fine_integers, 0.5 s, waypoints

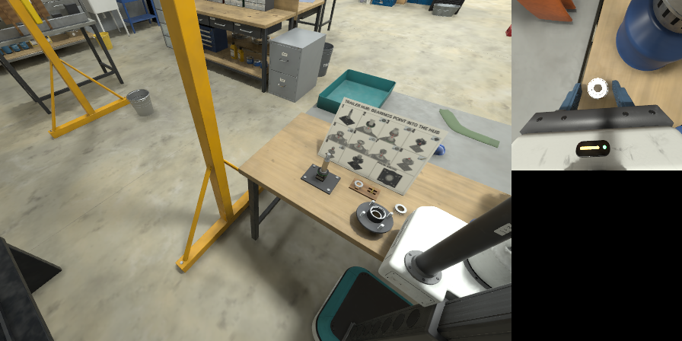R 593 -137 47, 20 -44 -88, -91 -41 0, 58. Base. Camera -524 351 793, 47 46 -75, 69 -73 -1
59304,-13739,4694,23583,-15265,5994,5761,0,0,0

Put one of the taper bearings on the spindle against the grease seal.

59237,-13814,2716,23099,-15435,6343,5761,-2,1,1
